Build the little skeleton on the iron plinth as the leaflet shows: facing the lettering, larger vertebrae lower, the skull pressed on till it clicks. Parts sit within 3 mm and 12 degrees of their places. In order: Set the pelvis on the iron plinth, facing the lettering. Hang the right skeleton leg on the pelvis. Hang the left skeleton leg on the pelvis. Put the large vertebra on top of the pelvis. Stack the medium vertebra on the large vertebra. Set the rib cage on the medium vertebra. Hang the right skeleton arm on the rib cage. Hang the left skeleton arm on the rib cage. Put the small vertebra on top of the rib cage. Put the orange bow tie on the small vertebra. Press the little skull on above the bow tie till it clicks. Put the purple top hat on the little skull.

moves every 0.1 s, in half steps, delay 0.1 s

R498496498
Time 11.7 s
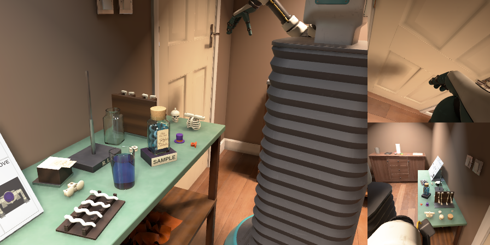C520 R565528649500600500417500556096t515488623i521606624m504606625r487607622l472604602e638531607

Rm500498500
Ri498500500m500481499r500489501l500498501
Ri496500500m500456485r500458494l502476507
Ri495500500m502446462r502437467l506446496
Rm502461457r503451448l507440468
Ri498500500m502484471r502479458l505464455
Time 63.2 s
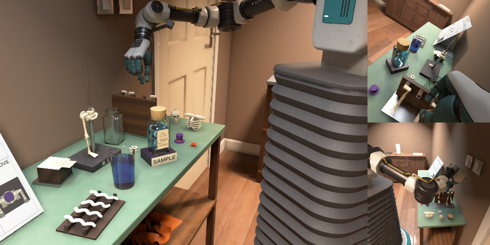C520 R462560516515599492455499411006t515532625i515563626m506543574r490541566l478539559e541510562

R451494492490530498500
R459494491492524499500
R468496495494518499500
R479500494494514499500
hold
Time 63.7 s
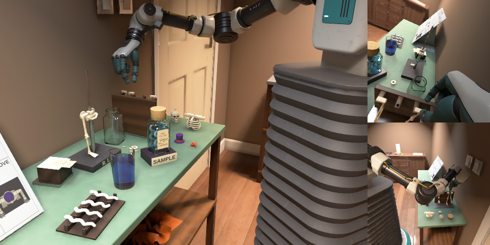C520 R452560514514597482438494422006t515532625i515563626m506543574r490541566l478539559e537518555

R498498498
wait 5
R502496500
hold
hold
hold
R504510501502502500500
R504526499
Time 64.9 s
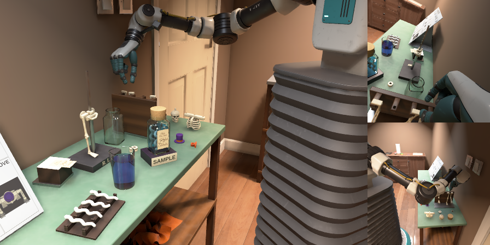C520 R451560514514597482437494423006t515532625i515563626m506543574r490541566l478539559e537518555

R504538499
R502536498500502500500
R502530500
R504522499
hold
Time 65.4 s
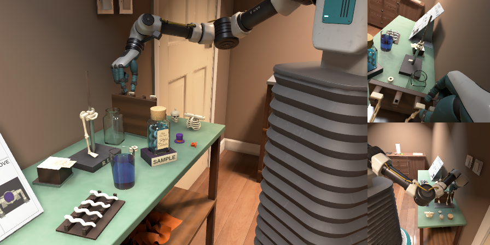C520 R451569514513597482436494423006t515532625i515563626m506543574r490541566l478539559e538523553

hold
hold
Rt500506500i500494500
hold
Rt500506500i501493500
Rt500502499i500497499
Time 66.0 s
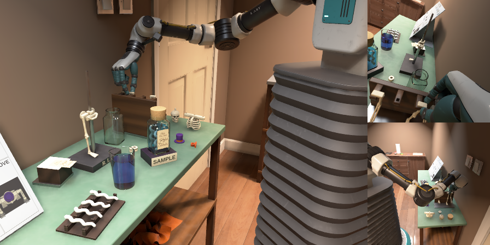C520 R452570514513597482436495423000t515536625i516559626m506543574r490541566l478539559e538523553

R502498498t500506498i501493498m500500499r500500499l501501499
Rt501508497i502491497m500500497r500500497l501500497
R502494498t501509497l501500497
R502482502m500500497r500500497l501500497
R505472507504500499500t501508498m500500497r500500497l501501497
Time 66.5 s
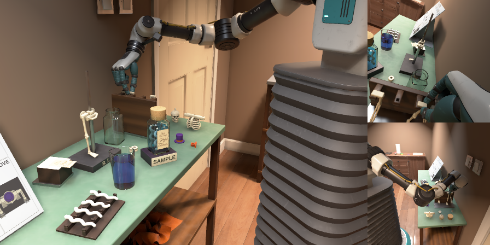C520 R452569514513597482436495423000t515537624i517557626m506544571r490540562l479539556e538522553

R514488527511502494500m500500497
R527512547516502487500m500500497r500501497l500501498
R543522558518498479500
R558514550515492472500m500500497r500501498l500501499
R564490519503486468500
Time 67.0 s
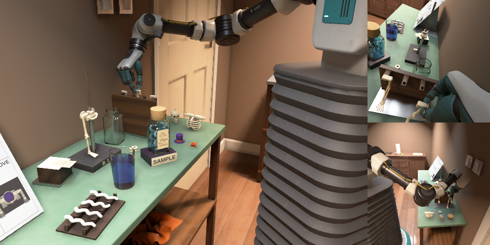C520 R459570525526596493437511423000t515536625i517557626m506544567r490541559l479540553e540518557

R564470482492484466500
R556460455481486468500
R550460442477490470500
R537460425470496473500
R523462413470500475500
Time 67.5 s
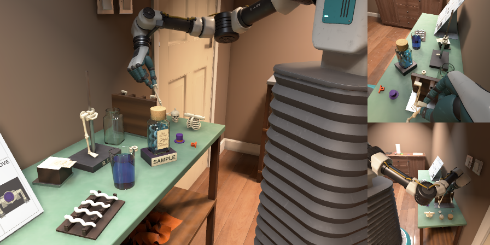C520 R473563515550585484449514415000t515536625i517557626m507544565r490542558l479541553e538518556

R507474408480508476500
R495490410492514478500
R479500407494518487500
R467506409494522497500
R459516440504524503500
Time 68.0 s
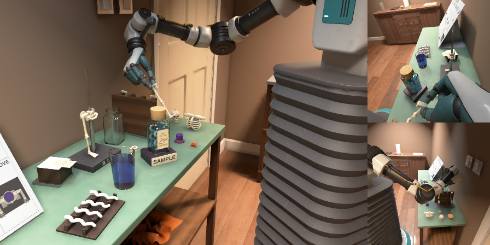C520 R470560492559575468441512420000t515536625i517557626m507544565r490542558l479541553e533528543

R460528475518526503500
R465538492526528500500
R471542489527530498500
R470540485527532498500
R465532482526532502500
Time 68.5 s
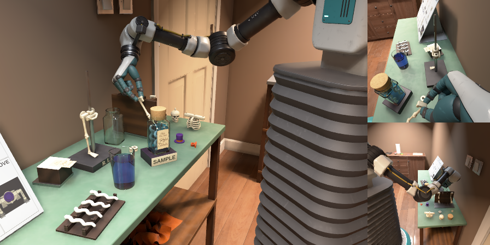C520 R461570488551580469424525439000t515536625i517557626m507544565r490542558l479541553e532536533

R461524477524534504500
R462514471521534506500
R460498473521534510500
R459486477522532514500
R465496482522530516500
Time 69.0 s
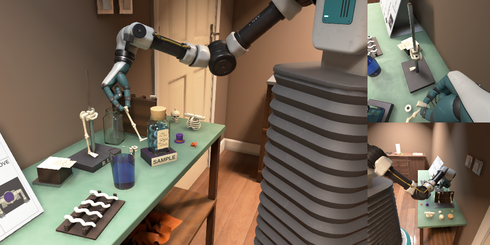C520 R450573482538588472410529468000t515536625i517557626m507544565r490542558l479541553e531541519

R471512479522530514500
R477510478516530511500
R477496478510532512500
R476484484508534512500
R478486488510536512500
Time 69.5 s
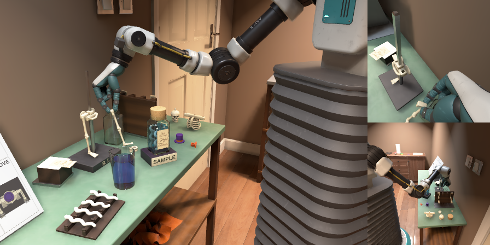C520 R443574478524594475403523493000t515536625i517557626m507544565r490542558l479541553e531545509

R483490491514536513500
R491496492518534511500t502508498m500501499r500501499l500500499
R495496491520534512500
R500494490522534514500
R504494489522534516500
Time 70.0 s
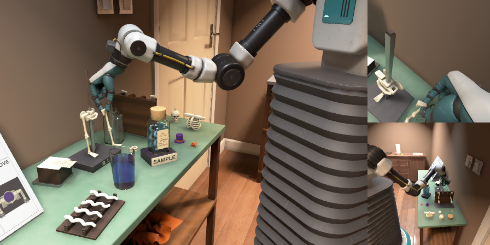C520 R439573476506599484404510528000t516537625i517557626m507545564r490542557l478541552e534548494

R508492487522532516500
R513488484520532515500
R513478482519530519500
R508462477514528523500
R503452470510524526500
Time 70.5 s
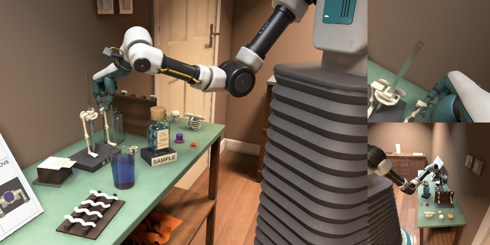C520 R440569473489599500415491552000t517537625i517557626m507545564r490542557l478541552e540550481

R509458461508522524500
R518474454507520519500
R519486459504514513500
R511490469502508511500
R505494485501504506500
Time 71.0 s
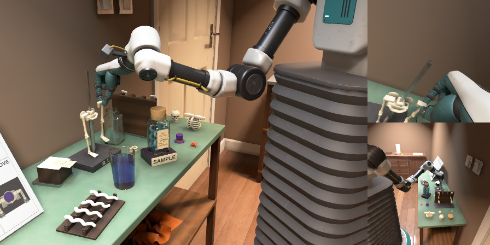C520 R442563464475597507425476562000t517537625i517557626m507545564r490542557l478541552e544550470

hold
hold
R499496494504492503500
R494498487508484503500
R494500485509478506500
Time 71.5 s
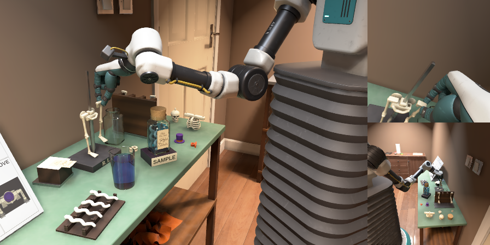C520 R441563462472596508424473559000t517537625i517557626m507545564r490542557l478541552e545550470

R494502487507478505500
R497506491505484505500t500508497
R499508494
hold
hold
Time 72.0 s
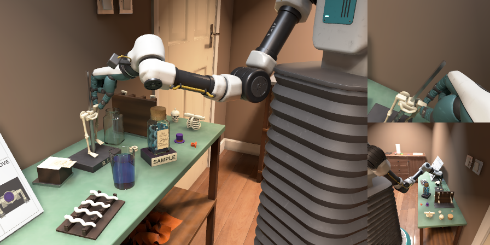C520 R440565460469595509419469549000t516537624i517557626m507545564r490542557l478541552e547551471

R502498498
hold
hold
R502498500501500504500
R502500500501500508500
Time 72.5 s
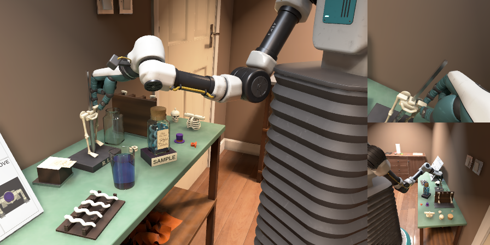C520 R439566460468594509419468549000t516537624i517557626m507545564r490542557l478541552e547551471

R504502503
R502500502
R500500502
R500502502
R502500500
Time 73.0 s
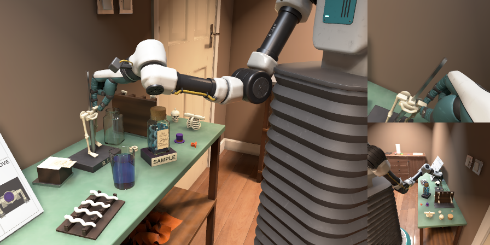C520 R439567461466593509420466549000t516537624i517557626m507545564r490542557l478541552e548552472

R504500499
hold
R502498498
hold
hold
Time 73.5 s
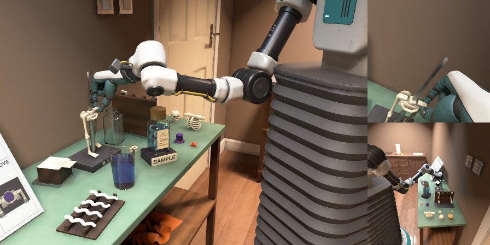C520 R439567461466593509420466549000t516537624i517557626m507545564r490542557l478541552e548552472

hold
Rt499504499i500495499
Rt501500500i500499500
Rt500498500i500502500
Rt500496500i500504500
